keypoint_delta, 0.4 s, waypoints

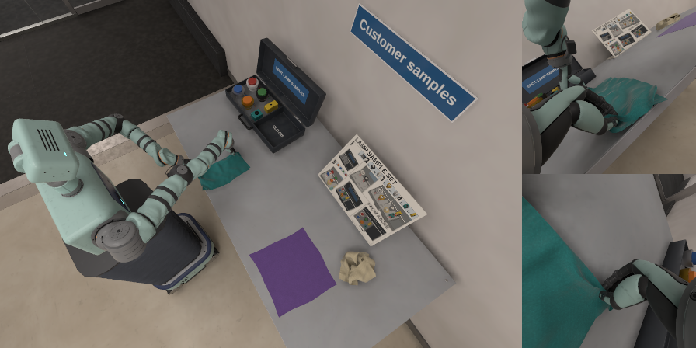R -165 1183 694, 39 89 -23, -37 38 85, 0, tips 14 37 102, 18 48 105, 4 47 105. L -333 1186 581, 32 93 -21, -92 25 -31, 0, tips 13 -37 102, 17 -47 105, 4 -46 104. Base. Camera 1207, -1 90 44, 100 2 0

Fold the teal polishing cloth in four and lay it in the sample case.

R493500498t501509497i500491496m500496498 L493500498t502490496i499510496m500503499 B500500500
